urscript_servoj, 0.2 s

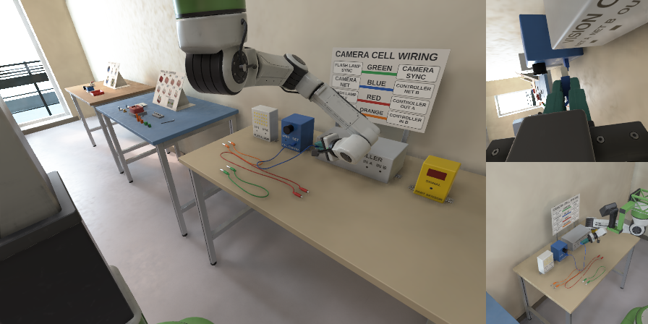R joints -17 81 125 92 -39 -113 -68, 809 16 115, 45 81 -37, 0 -41 -91, 11. Torso joints 556. Base. Camera -10 -462 595, 55 66 -51, 73 -68 -8
servoj([-0.3006, 1.4062, 2.1902, 1.6018, -0.6798, -1.9791, -1.1916])
rq_move(225)
set_torso([0.556])
set_base([0.000, 0.000, 0.0000])

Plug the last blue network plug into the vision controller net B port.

servoj([-0.1880, 1.3213, 2.2267, 1.4159, -0.6440, -2.0065, -1.1335])
rq_move(255)
set_base([0.000, 0.000, 0.0002])
